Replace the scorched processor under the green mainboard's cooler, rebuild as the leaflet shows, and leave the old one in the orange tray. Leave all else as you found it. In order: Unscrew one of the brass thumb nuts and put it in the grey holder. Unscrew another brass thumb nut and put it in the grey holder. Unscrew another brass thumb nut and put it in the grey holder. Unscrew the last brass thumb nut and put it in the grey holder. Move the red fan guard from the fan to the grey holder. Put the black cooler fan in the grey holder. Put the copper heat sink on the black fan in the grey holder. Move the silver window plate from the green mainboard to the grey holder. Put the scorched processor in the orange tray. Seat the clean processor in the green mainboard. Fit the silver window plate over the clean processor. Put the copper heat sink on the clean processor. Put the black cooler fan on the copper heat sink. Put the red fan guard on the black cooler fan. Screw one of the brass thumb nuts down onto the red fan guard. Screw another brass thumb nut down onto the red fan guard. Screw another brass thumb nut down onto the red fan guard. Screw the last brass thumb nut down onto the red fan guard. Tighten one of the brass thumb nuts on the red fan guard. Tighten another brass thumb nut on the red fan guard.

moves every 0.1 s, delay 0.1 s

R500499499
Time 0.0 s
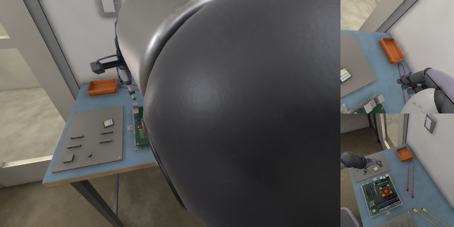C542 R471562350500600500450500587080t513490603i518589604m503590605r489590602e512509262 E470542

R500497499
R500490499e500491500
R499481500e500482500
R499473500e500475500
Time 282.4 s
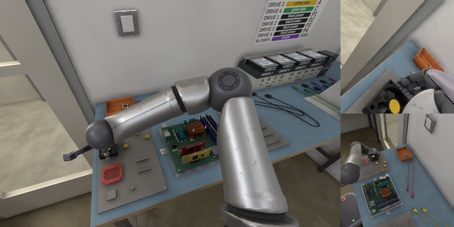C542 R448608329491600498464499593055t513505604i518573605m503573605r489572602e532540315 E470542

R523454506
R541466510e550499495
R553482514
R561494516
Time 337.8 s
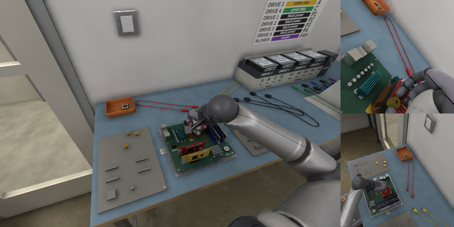C542 R524602344500600500464500593011t514523590i515556591m506537562r491533555e595584288 E470542

R498500500500485500500
hold
hold
hold
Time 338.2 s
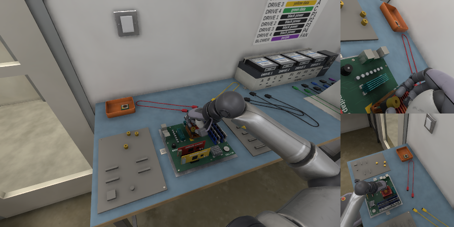C542 R524602344500600500442500581011t514523590i515556591m506537562r491533555e595586286 E470542

R500500500t500504500i500496500
Rt500505500i500495500
hold
R499500499t500498500i500495500
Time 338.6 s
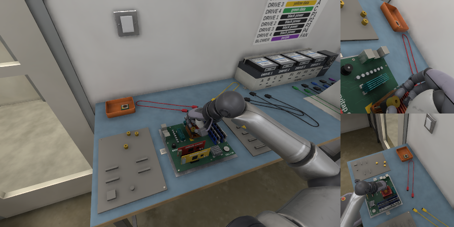C542 R524602344500600500442500581006t514526590i515552591m506537562r491533555e595586286 E470542

Ri500495500
R499500500500502500500t500499500i500499500
R499500499500509500500t501504498i501497497m500500499r500501499
R500500499500518500500t501508497i501494496m500500497r501500498
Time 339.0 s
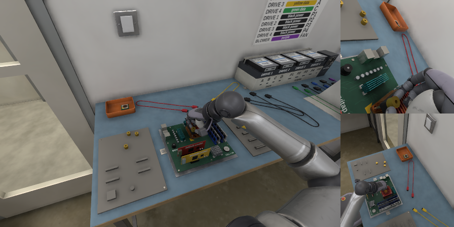C542 R524602344500600500443500582006t514524590i515550592m506537562r491533555e596586286 E470542

R500500499500531500500t501506498i501495498r501500497
R500499499500542499500t501505498i501494498m500500497
R499499498500553499500t501506498m500500497r500500498
R499499498500561500500t501507498i501493497r500500498
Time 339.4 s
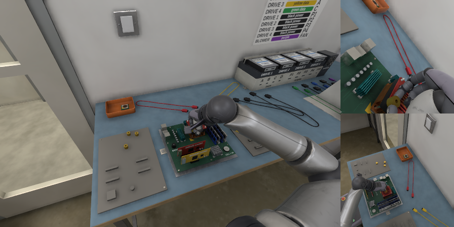C542 R525602344500600499480501598004t514526590i515549591m506537558r492534552e595582288 E470542

R499500498501566500500t501508497i501492496m500500497r500500498
R499500498501568500500t502510496i502490495r500500498
R498500498501568499500t502511495i502489494m500500498r500500498e454439531
R498500498500568499500t502513494i502488493m500500498r500501498e448438523
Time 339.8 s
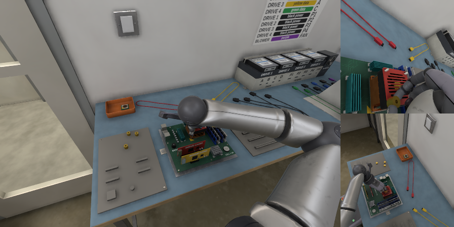C542 R525602343500600499556501583003t514527590i515549591m506537555r492534550e586563300 E470542

R498500498500568499500t502513493e444437514
R498500499500568500500i501487492m500501498e442441506
R497500500500569500500r499501499e444451501
R498500500501569500500e450466501
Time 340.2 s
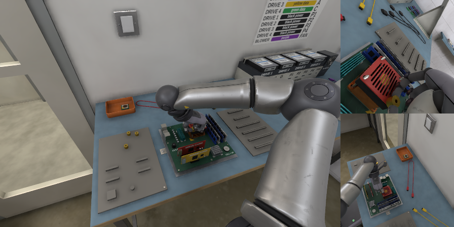C542 R525602342501600500599500514003t513527590i518549591m506537553r492535548e567541306 E470542

R498499500501569500500e462482503
R498499501501569501500
R498499501501568501500
R498499501500568501500
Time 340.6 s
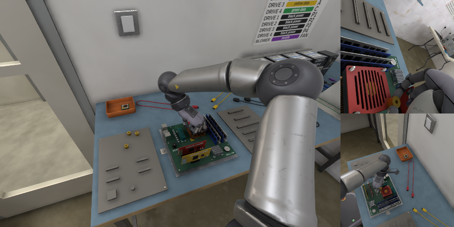C542 R524602342501600500576500435004t513527590i517548591m506538552r491535547e553533307 E470542

R498499502500568501500t505514493r500501500
R499499502500567501500
R499499502501561501500e534515496
R500500502501554501500e544523494
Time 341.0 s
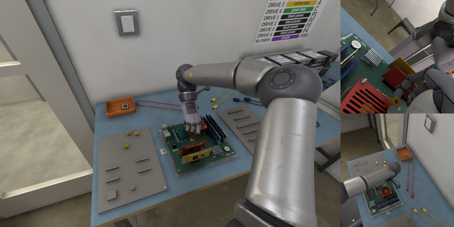C542 R524602343501600500505500400004t513527590i517549591m506538552r491536547e556536308 E470542

R500500501501548501500e548530492
R501500501500544501500e547533489
R501500501500541502500e544536487
R501500500500539502500e541538486
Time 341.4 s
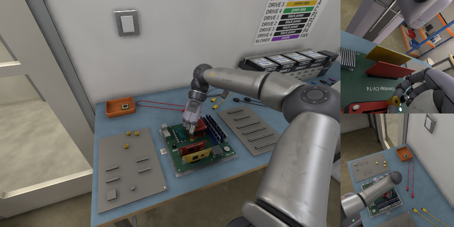C542 R523602343502600500449501414004t514527590i517549591m506538552r491536547e571544306 E470542

R501500500501536501500e536539485
R501499500501533501500e531538485
R501499500501530501500
R501499500500527501500e521533486
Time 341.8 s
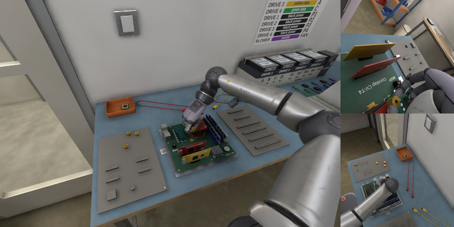C542 R523602343501600500418501443004t514527590i517549591m506538552r491536547e583557301 E470542

R501499499500523501500
R501499499500518501500
R501499499501511501500
hold
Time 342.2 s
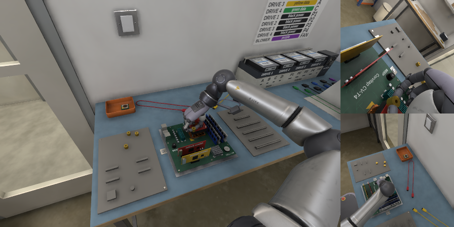C542 R523602343501600499406501467004t514527590i517549591m506538552r491536547e589566297 E470542

hold
hold
R500499499500500500500
Rt505513493i501487492
hold
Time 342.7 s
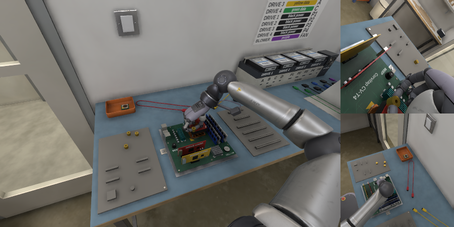C542 R523602344501600500405501470003t514527590i517549591m506538552r491536547e590568296 E470542

hold
R500499499500500500500
hold
Rt504514493i503488493
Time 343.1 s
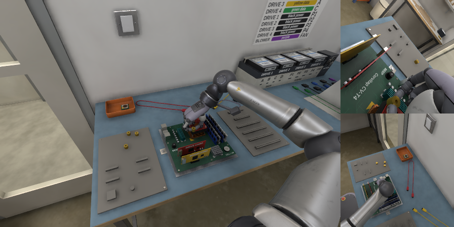C542 R523602344501600499405501470004t515527590i515549591m506538552r491536547e589567296 E470542

hold
Rt504513493
Rt502506497i501494497
R500499499501499501500t500499500i500499500
R500499499502499502500t500498500i500502500
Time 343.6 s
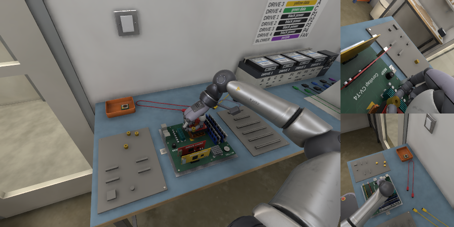C542 R523602344502600499405501470004t515527590i515549591m506538552r491536547e589567297 E470542

Rt500497500i500503500
Rt500496501i500504500
Rt499496500i499507500m500499503r500499502
R499494499500500500500t499498500m500500505r500499504
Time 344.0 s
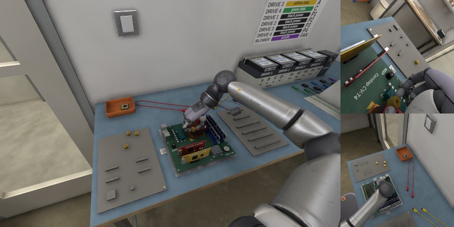C542 R523602344500600500405500469010t515523591i515553592m506538553r491536547e590568296 E470542

R499486499i499503500m500500505r500499504
R499481500500498500500m500500505r500499505
R498483500500494500500m500500504
R497489500500489500500m500499504r501499503e492487507
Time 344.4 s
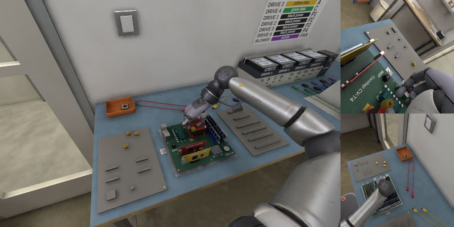C542 R523598344500600500405500468013t514521590i514557592m506537559r491535553e589567297 E470542

R497494500500484500500e489487510
R497497500500481500500
R497498500500480500500r500500501
R497498499500480500500
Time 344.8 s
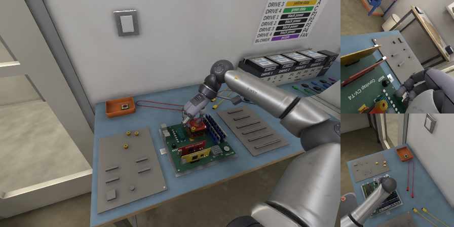C542 R523596344500600500413500450013t514521590i514557592m506536562r492534555e586562299 E470542

R497498499500480500500
R498498499500479500500
R498498500500479500500
R497498500500478500500
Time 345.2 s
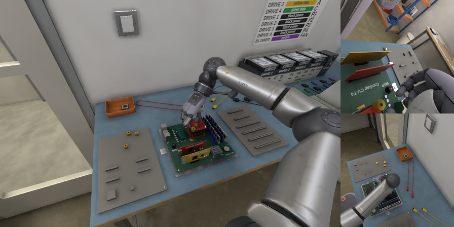C542 R522595344500600500429500430013t514521590i514557592m506536562r492534556e581557303 E470542

R496498500500475499500
R495499500500465499500
R494498500500454499500
R493498500500444500500
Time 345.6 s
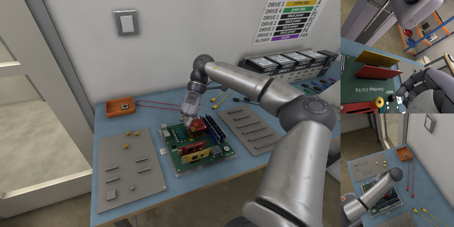C542 R521595344500600500458500409013t514521590i514557592m506536562r492534556e573552307 E470542

R492497500500438500500e460483513
R492497499500436500500e461475506
R492497499500435500500e463469499
R492497499500435500500e467465492
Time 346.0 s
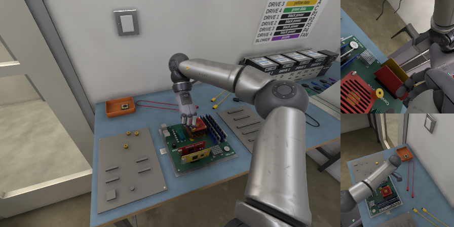C542 R519594344500600500532500405013t514521590i514557592m506536562r492534556e560546312 E470542

R492497500500435499500e470462485
R490497501500435499500e472458478
R487497501500435499500e479463477
R478498502500435500500e488475482
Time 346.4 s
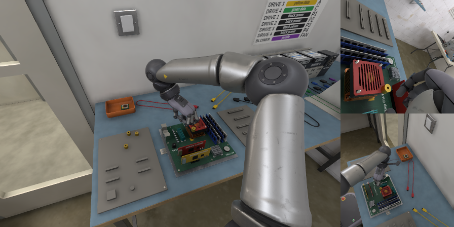C542 R515594345500600500590500457013t514521590i514557592m506536562r492534556e548533308 E470542

R467499503499435500500
R458500504499435500500
R454500505500435500500
R453500505500435500500
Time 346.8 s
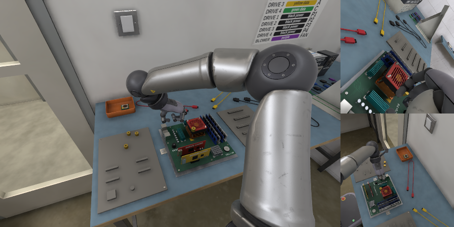C542 R504594346501600499593500536013t514521590i514557592m506536562r492534556e544526303 E470542

R454500505500435501500
R454501505500435501500
R454501505500435501500
R456502505500436501500
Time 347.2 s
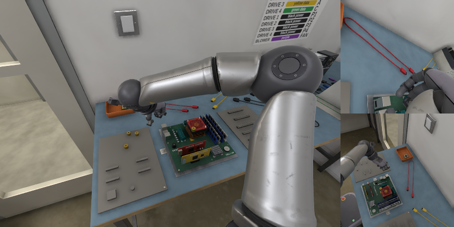C542 R488594349501600500539500592013t514521590i514557592m506536562r492534556e546527304 E470542

R460504504500436501500
R466513504500445501500
R471525504500461501500
R479531503500478501500
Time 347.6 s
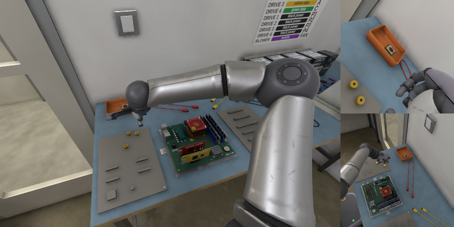C542 R474597350501600500467500594013t514521590i514557592m506536562r492534556e552533307 E470542

R488531501
R496522500500497501500
hold
R500504499
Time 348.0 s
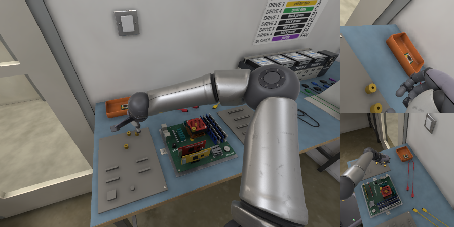C542 R470607351501600500454500589013t514521590i514557592m506536562r492534556e550537311 E470542

hold
hold
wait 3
R500505499
R500512498
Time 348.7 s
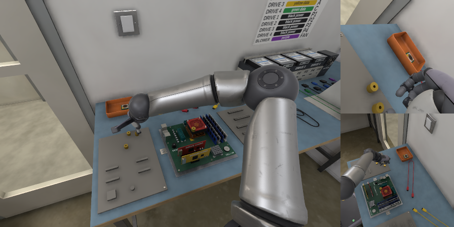C542 R470608351501600500454500589013t514521590i514557592m506536562r492534556e549538311 E470542

R500517498
R500518498
R499517499
R499514499
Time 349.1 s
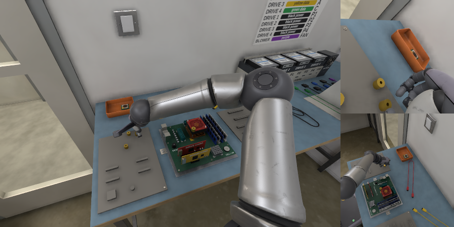C542 R470613351501600500454500589013t514521590i514557592m506536562r492534556e548539312 E470542

R499509499
R500504499
hold
hold
